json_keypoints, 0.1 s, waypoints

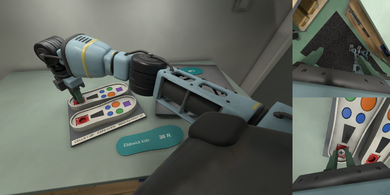R 667 -91 51, 0 0 -100, -96 -27 0, 23. L 359 480 320, 0 0 -100, 0 -100 0, 110. Base. Head -41 44. Camera 187 -54 422, 54 -48 -69, -66 -75 0
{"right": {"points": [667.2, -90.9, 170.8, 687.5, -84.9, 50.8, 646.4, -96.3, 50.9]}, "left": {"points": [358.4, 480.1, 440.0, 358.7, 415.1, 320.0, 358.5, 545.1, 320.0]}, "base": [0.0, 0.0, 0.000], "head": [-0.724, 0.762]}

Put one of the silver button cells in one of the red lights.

{"right": {"points": [667.3, -90.6, 168.5, 685.6, -85.1, 48.5, 648.4, -95.4, 48.6]}, "base": [0.2, -0.3, 0.001], "head": [-0.712, 0.761]}
